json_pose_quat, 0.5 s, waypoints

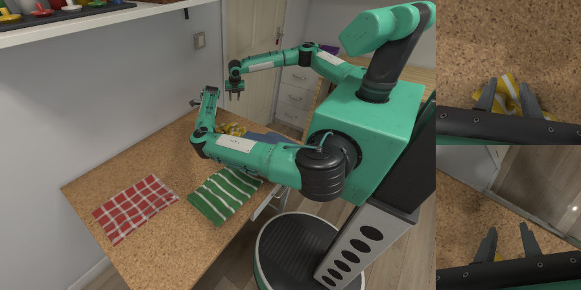R 731 -279 904, 13 -16 -98, -78 -62 0, 37. L 728 -14 846, 16 12 -98, 58 -82 -1, 37. Base. Camera 24 658 1555, 51 -55 -66, -76 -65 -4
{"right": {"position": [0.731, -0.279, 0.904], "rotation": [0.044, 0.896, -0.432, 0.094], "gripper": 0.037}, "left": {"position": [0.728, -0.014, 0.846], "rotation": [0.034, -0.948, -0.302, -0.095], "gripper": 0.037}, "base": [0.000, 0.000, 0.000]}

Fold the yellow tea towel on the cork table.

{"right": {"position": [0.731, -0.280, 0.904], "rotation": [0.045, 0.895, -0.433, 0.096]}, "left": {"position": [0.722, -0.022, 0.801]}}
